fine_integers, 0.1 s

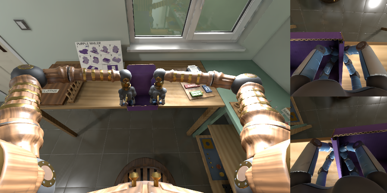R 618 -92 840, 0 0 -100, 75 66 0, 12, tips 0 -19 171, 13 1 170, 4 12 169, -12 -5 169. L 608 133 841, 0 3 -100, -74 68 2, 13, tips 0 22 172, 11 -1 170, 1 -11 170, -17 5 170. Base. Head 0 52. Camera 110 2 1562, 61 0 -79, 0 -100 0
61825,-9227,83981,12958,28588,-26,1167,0,-1916,17110,1314,122,16985,431,1212,16946,-1225,-512,16877,60839,13263,84136,-12564,28625,406,1263,0,2170,17158,1087,-60,16991,84,-1053,17029,-1695,511,17046,0,0,0,-14,9066

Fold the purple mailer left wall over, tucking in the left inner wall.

61718,-9173,83253,13043,28584,-58,0,0,-735,16431,-686,-89,15591,-60,-694,15642,421,-26,15737,60908,12952,83185,-12384,28230,2061,16,0,1067,16538,-943,-14,15549,-17,1006,15568,298,-21,15754,-1,18,6,-31,9073
